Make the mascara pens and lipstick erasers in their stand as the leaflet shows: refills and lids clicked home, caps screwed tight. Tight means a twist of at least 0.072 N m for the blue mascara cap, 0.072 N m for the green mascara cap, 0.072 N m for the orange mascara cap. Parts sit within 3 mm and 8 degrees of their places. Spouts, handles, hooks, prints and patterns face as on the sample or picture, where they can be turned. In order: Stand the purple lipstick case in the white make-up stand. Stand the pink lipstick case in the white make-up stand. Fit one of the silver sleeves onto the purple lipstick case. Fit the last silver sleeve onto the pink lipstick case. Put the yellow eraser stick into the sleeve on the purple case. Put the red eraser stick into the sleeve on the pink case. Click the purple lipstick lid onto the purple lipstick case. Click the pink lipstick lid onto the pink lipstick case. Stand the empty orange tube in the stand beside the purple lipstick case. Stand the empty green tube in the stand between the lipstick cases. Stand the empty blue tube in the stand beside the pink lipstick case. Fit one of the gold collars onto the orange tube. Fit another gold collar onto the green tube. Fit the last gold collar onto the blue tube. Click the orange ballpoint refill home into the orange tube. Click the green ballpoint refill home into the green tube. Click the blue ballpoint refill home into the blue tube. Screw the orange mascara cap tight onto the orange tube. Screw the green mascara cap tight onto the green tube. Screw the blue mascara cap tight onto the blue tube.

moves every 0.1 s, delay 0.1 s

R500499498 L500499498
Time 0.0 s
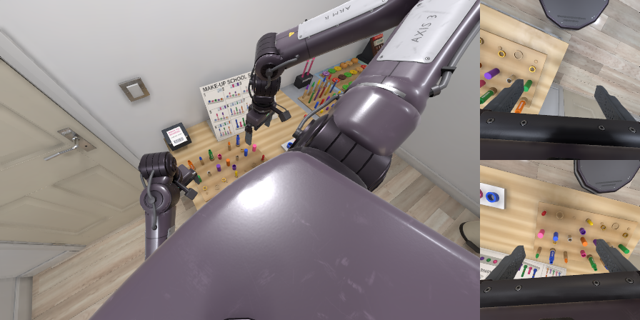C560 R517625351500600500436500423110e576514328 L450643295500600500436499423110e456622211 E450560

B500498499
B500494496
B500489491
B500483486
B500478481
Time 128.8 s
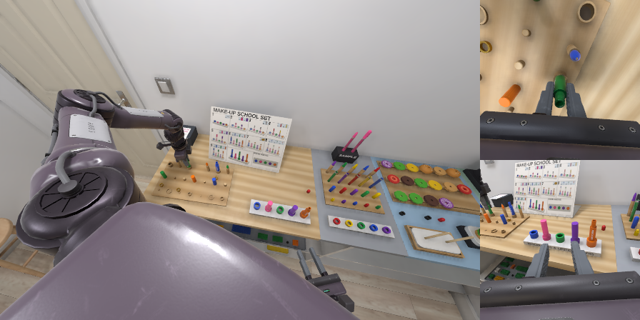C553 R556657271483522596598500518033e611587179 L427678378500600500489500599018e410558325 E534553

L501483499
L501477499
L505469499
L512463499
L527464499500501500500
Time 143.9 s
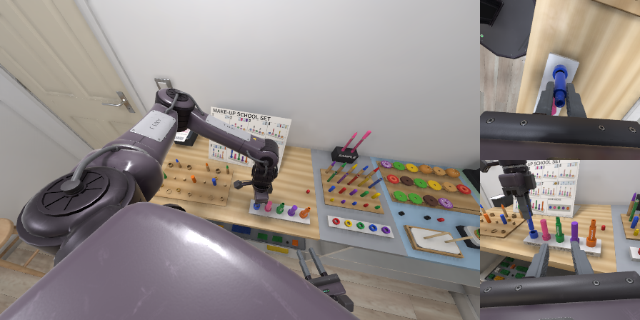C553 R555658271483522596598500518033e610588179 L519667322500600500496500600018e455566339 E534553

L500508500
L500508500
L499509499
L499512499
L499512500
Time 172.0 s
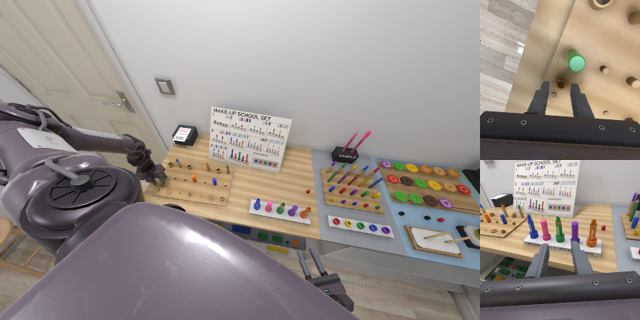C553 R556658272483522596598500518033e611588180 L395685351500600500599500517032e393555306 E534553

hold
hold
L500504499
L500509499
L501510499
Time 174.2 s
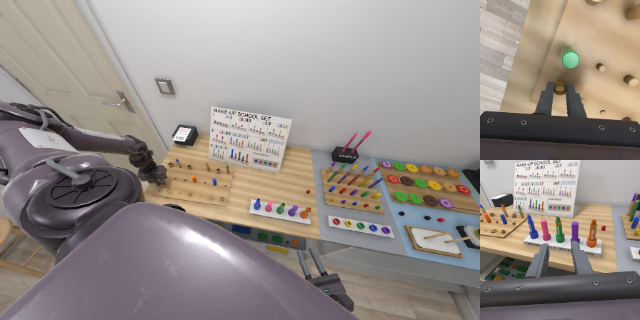C553 R556658272483522596598500518033e611588179 L398685350500600500599500517018e393555307 E534553

L544482488
L549484487
L551486487
L552487487
L552487486
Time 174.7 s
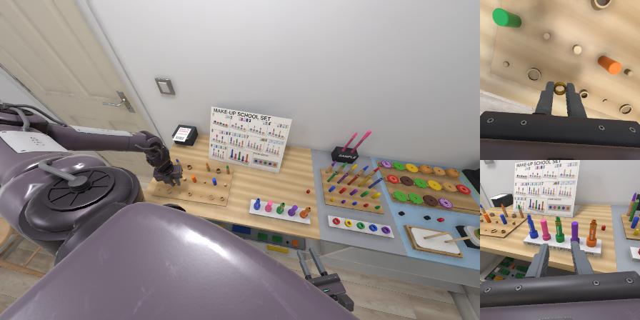C553 R556658272483522596598500518033e611588180 L423677344500600500599500517018e391553303 E534553

L552487486
L551488486
L552488486
L552488486
L552489487
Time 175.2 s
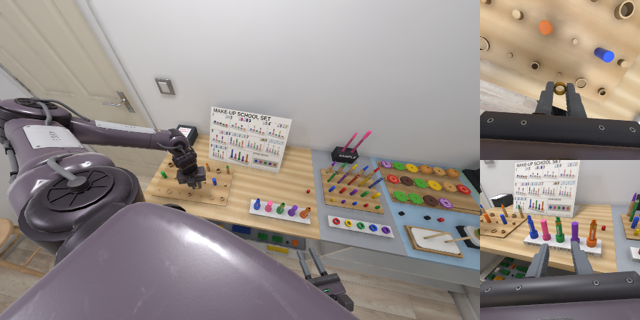C553 R556658272483522596598500518033e611588180 L452670338500600500599500517018e396555311 E534553

L552490486
L551490486
L551490486e540505530
L552490486e544505529
L552490487e548505526
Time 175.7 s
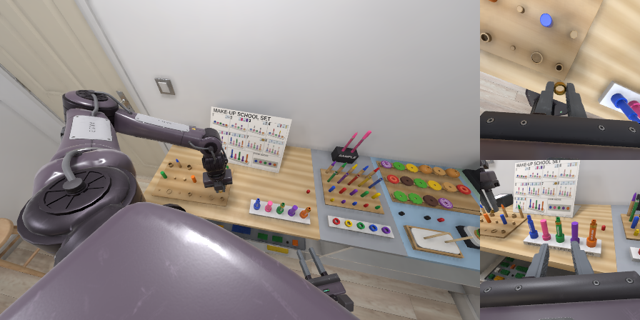C553 R555658271483522596598500518033e611588180 L481665331500600500599499517018e413560326 E534553

L551491486499500501500e551505523
L551491487e554504519
L549493487e551504514
L545495488e547505509
L536498490e538504505
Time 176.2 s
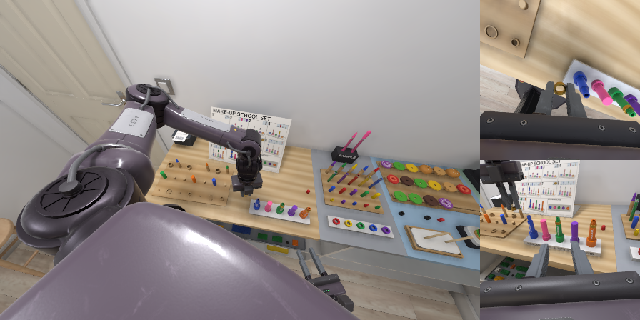C553 R555658271483522596598500518033e610588179 L508660324500600500599500517018e440562338 E534553

L527501492
L516504495
L508505497
L502504499
hold
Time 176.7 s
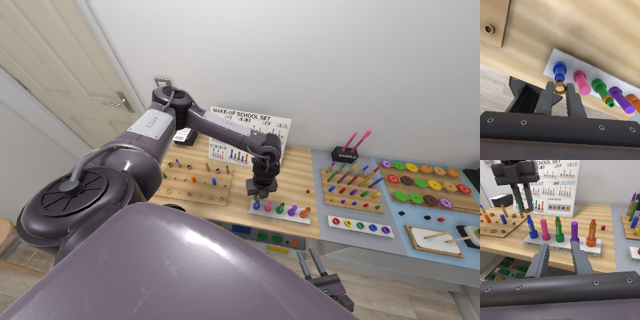C553 R555658271483522596598500518033e610588179 L519661322500600500599500517018e454564339 E534553

hold
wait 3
L498499500
L497500500
L498500500
hold
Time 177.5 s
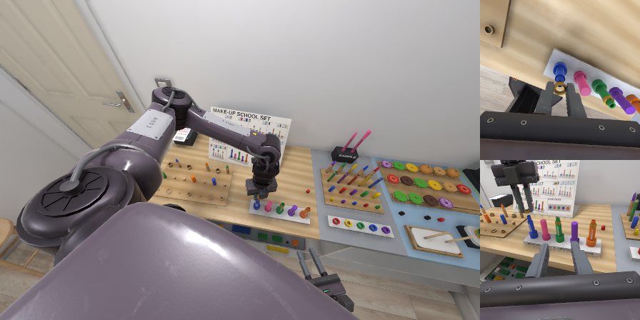C553 R555658271483522596598500518033e610588179 L519662322500600500599500517018e453564339 E534553

hold
L500503499
L500507499
L499508499
L499508500
L498509499
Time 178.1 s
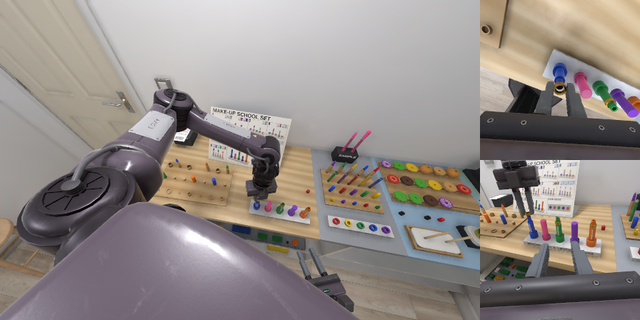C553 R555658271483522596598500518033e610588179 L519665322500600500599500517018e454566339 E534553

L498511499
L499510499
L500507500
hold
L499501499
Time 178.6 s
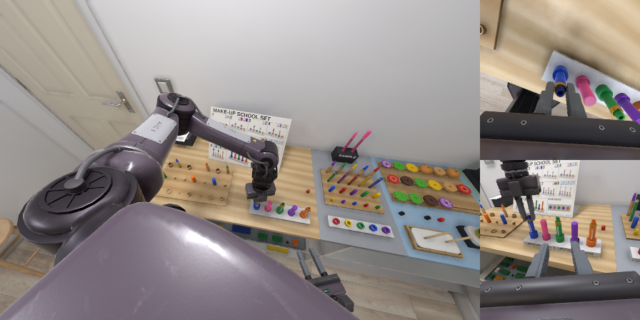C553 R555658271483522596598500518033e611588179 L519670322500600500599500517018e455568338 E534553

hold
hold
L499500499500500500514
hold
hold
hold
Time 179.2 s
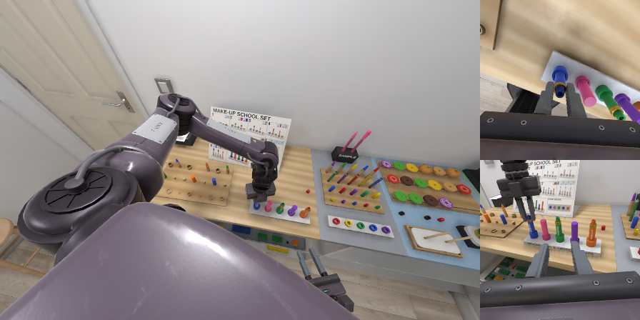C553 R555658271483522596598500518033e611588179 L519670322500600500599500517018e455568338 E534553

hold
hold
L499498500
L499495500
L499490500
L499484499
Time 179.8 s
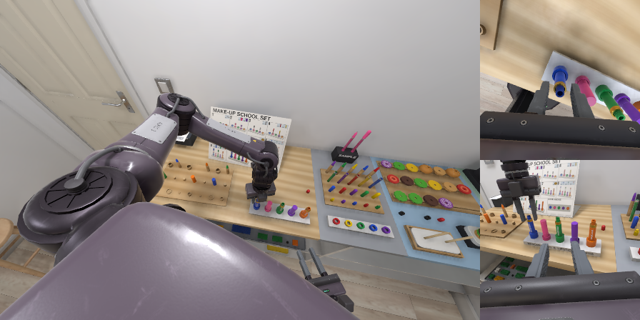C553 R555658271483522596598500518033e610588179 L519670322500600500599500517032e455568338 E534553

L496482502500500500493
L490483508
L480486514
L471490523
L464494528
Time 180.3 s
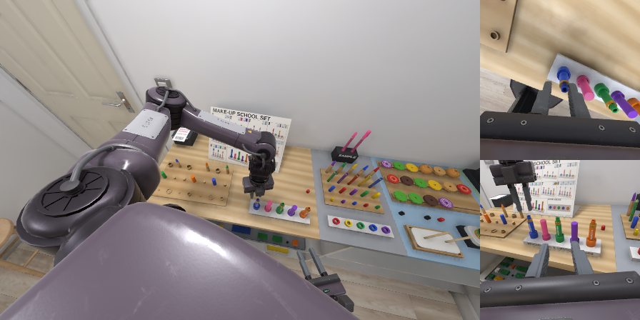C553 R555658271483522596598500518033e610588180 L515661325500600500599500517025e448564339 E534553

L461497531e463489494
L460499531e465489492
L460500532
L461500531
L461500531
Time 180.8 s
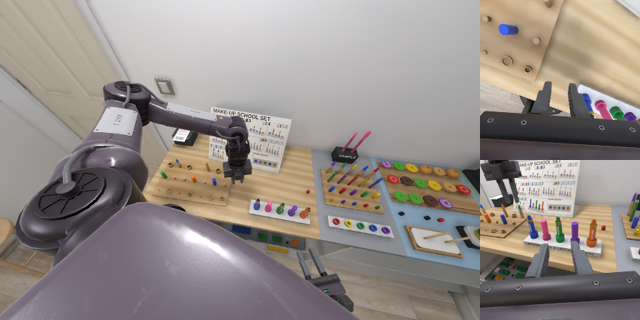C553 R555658271483522596598500518033e611588179 L495660342500600500599500516025e428559335 E534553

L461501531501500500500
L461502532
L461502532
L461503531
L463504529
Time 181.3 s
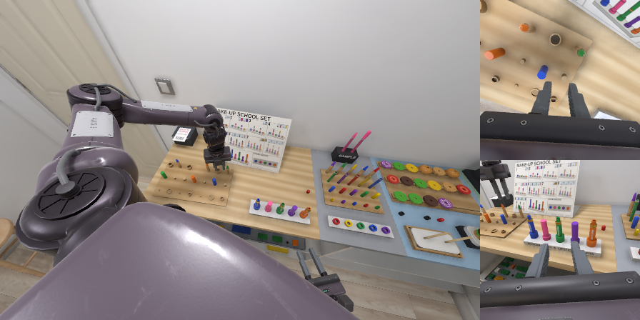C553 R555658271483522596598500518033e611588179 L473661360500600500599500517025e415557328 E534553

L467505526
L473506522e499498499
L478508517
L486508511
L493507504
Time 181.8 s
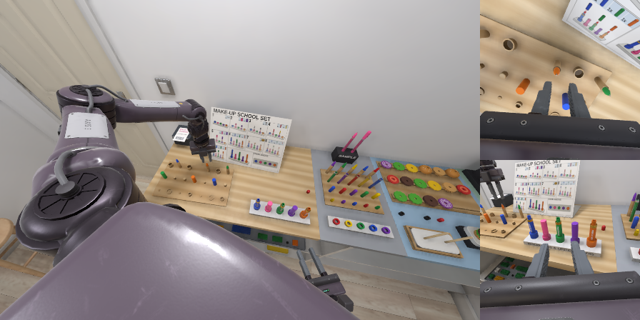C553 R555658271483522596598500518033e611588179 L456665373500600500599500516025e413557327 E534553

L498505501
hold
hold
hold
hold
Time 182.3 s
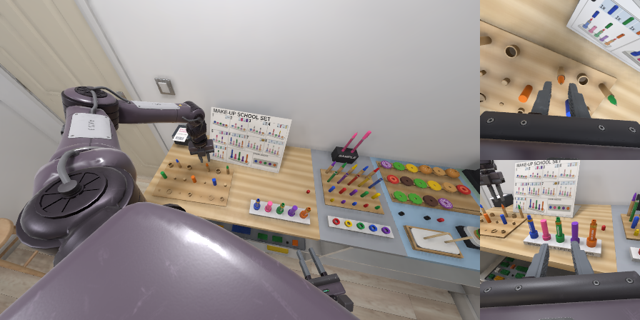C553 R555658271483522596598500518033e611588179 L454667375500600500599500517025e414558327 E534553

hold
L501498498
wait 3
L500504499
L500510498
L501515498
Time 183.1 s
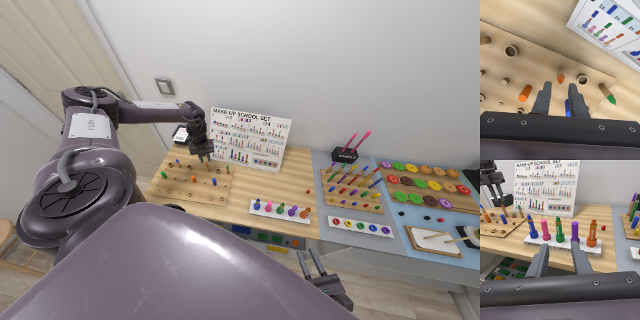C553 R555658271483522596598500518033e611588179 L454668375500600500599500517025e414558327 E534553

L501518499
L500515499
L500509498
L500504498500500499500
hold
